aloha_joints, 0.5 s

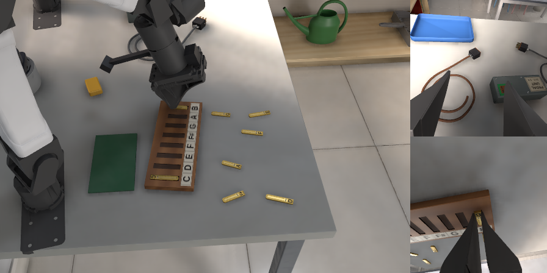R joints 32 3 123 41 105 47, 314 -155 25, 32 -10 -94, 29 96 -1, 8. L joints -61 -33 164 33 25 105, 279 342 112, 85 -33 -40, -38 -92 -5, 75. Camera 249 -724 603, 14 62 -77, 97 -23 -1
[-1.072, -0.572, 2.857, 0.576, 0.433, 1.827, 1.00, 0.562, 0.046, 2.155, 0.714, 1.833, 0.825, 0.10]

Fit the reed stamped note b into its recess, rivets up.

[-1.072, -0.572, 2.857, 0.576, 0.433, 1.827, 1.00, 0.560, 0.057, 2.144, 0.718, 1.835, 0.826, 0.24]
